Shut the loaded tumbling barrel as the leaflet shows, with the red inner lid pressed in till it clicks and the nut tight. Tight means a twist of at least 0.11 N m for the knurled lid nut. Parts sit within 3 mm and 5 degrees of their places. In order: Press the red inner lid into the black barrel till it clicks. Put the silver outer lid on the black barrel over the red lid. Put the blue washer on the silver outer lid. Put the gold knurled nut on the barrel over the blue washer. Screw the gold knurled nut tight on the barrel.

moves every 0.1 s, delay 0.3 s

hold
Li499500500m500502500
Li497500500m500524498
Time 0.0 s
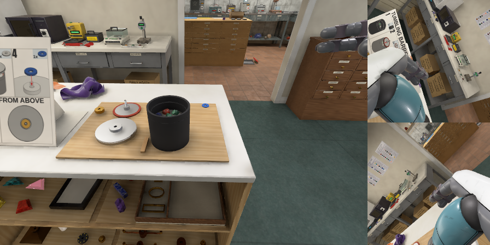C536 R561510320406518530532510594119t521486652i530630654m506630655e620611257 L418482338550525583585469458119t521513652i530370654m506370654e327524248

Li494500500m500554482
Li493500499m502565454
Lm503545450
Lm502518466
hold
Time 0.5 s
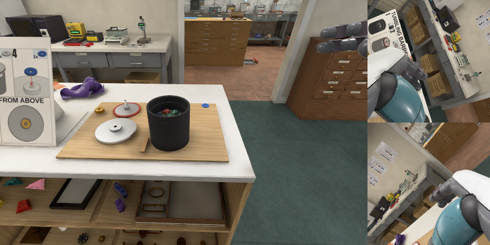C536 R561510320406518530532510594119t521486652i530630654m506630655e620611257 L418482338550525583585469458108t521514652i526370653m505400650e327524248

Lm500502492
Li500501500m500501494
L500501500t500497501i500504501m500500496
Lt500493501i500506500
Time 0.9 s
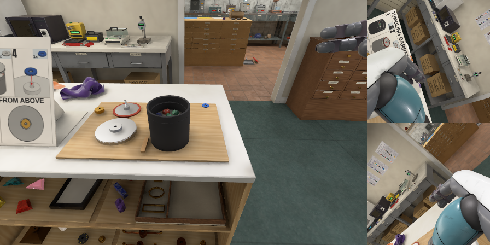C536 R561510320406518530532510594119t521486652i530630654m506630655e620611257 L418482338550525583585469458084t521514652i522374654m508445599e327524248

L500502500t500490501i499506499
Lt500490501i500507499
Lt500490500i500508499
Lt500490500i500509500
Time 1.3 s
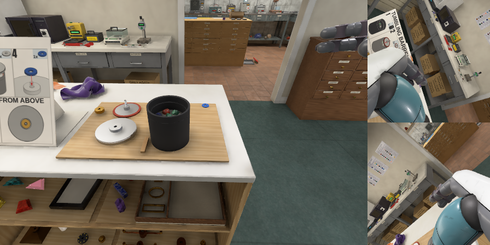C536 R561510320406518530532510594119t521486652i530630654m506630655e620611257 L418483338550525583585469458077t522510653i522381656m508446593e327525249

Lt500490499i500510495
Lt500491499i501510490
Lt500491493i502509485
Lt501489486i502508486
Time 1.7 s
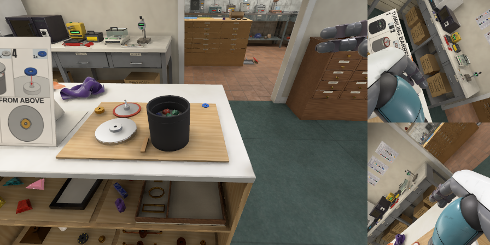C536 R561510320406518530532510594119t521486652i530630654m506630655e620611257 L418483338550525583585469458057t522496653i522392655m508446593e327525249

L500501501t502490483i501503492
L499502502t502494487i501504496
L499505503499500501500t501495494i501504499
L499507504498500501500t500496498
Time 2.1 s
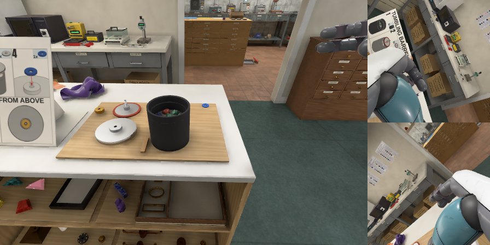C536 R561510320406518530532510594119t521486652i530630654m506630655e620611257 L418483338550525583585469458036t522482646i524407639m508446593e327525249

L499509505497500502500i500501500
L499511506497501502500
L498513507496501502500t500499500
L499516508496501502500
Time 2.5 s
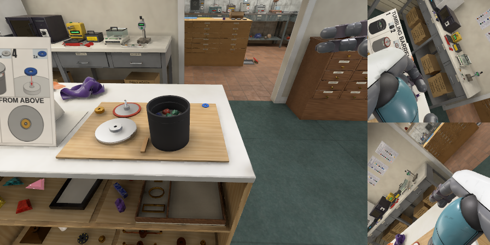C536 R561510320406518530532510594119t521486652i530630654m506630655e620611257 L418485339550526583585469458026t524474634i525411635m508446593e327526250

L499517509496501503500
L501519509496502504500
Re500500500 L502519510495502504500e502507507
L503521510494502504500e502507508
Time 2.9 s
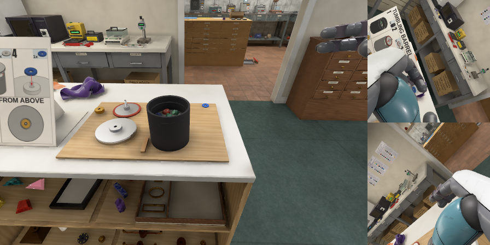C536 R561510320406518530532510594119t521486652i530630654m506630655e620611257 L417490342550531581586470459024t524473634i525411635m508446593e328529252

L505523511494503505500e503508512
Re501500499 L507529514492504506500e504510515
L508528514493504506500e504508516
L508524511494504506500e505506515
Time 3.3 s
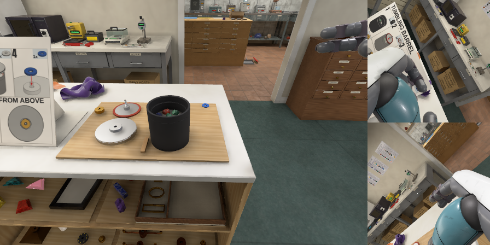C536 R561510320406518530532510594119t521486652i530630654m506630655e620611257 L417497345550538578586471458024t524472634i525411635m508446593e328533254

L510524509494504507500e505506516
L512524509494505507500e506504516
L513524510494505508500e506503517
L514523510494505508500e507504519
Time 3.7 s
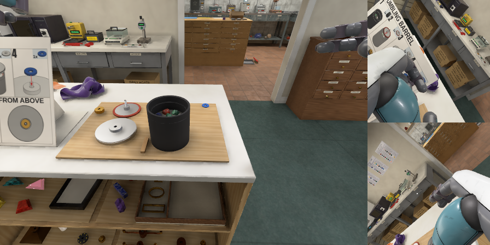C536 R561510320406518530532510594119t521486652i530630654m506630655e620611257 L421508350551549570586474456024t524472634i525411635m508446593e330536260

L514522508494505508500e507502518
L515521507494506508500e507501517
L515520506495506508500e508499516
L515519506495505509500e506497516
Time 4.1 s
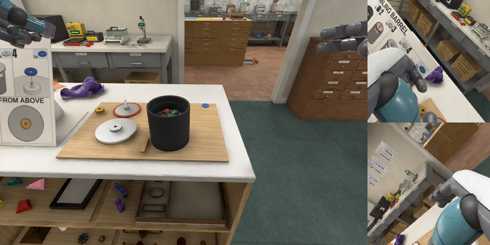C536 R561510320406518530532510594119t521486652i530630654m506630655e620611257 L425518353549560562585480452024t524472634i525411635m508446593e332538267

L514519505495505509500e507495515
L513517504496505509500e506495513
L512516504496505508500e506495512
L510514503496504508500e506494512
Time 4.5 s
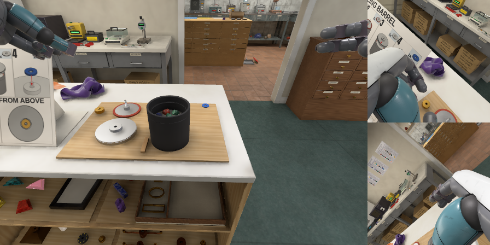C536 R561510320406518530532510594119t521486652i530630654m506630655e620611257 L431527356546571554583486447024t524472634i525411635m508446593e335538273

L509513503496504507500e506495511
L509511502497504507500e505496510
L508510502498504506500e506493508
L506508501498503506500e504495507
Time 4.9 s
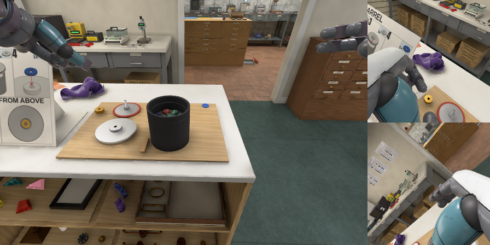C536 R561510320406518530532510594119t521486652i530630654m506630655e620611257 L436534357541579546581492442024t524472634i525411635m508446593e338535279

L505507501498502505500e504495507
L504506501498502504500e503495505
L503505501499502503500e503496503
L501503501499501502500e502497502
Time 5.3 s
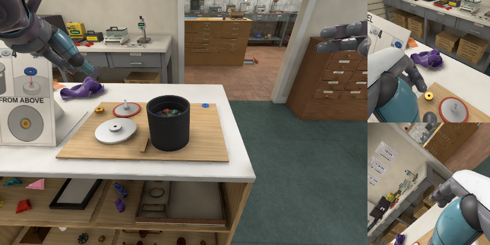C536 R561510320406518530532510594119t521486652i530630654m506630655e620611257 L439538357536584541578497438024t524472634i525411635m508446593e340533282

L501502500
L500500500500500501500
hold
L500500500
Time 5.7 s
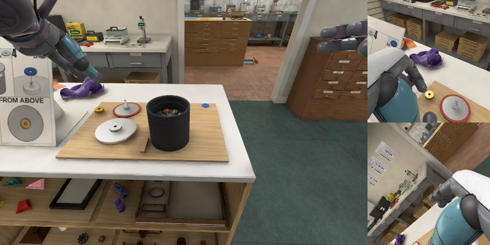C536 R561510320406518530532510594119t521486652i530630654m506630655e620611257 L440541358532586539577500436024t524472634i525411635m508446593e341532284

hold
hold
L501511508500498500500t500497500i500503500
L502524517500495500500t500493500i501506500
L504538527499492500500t500490500
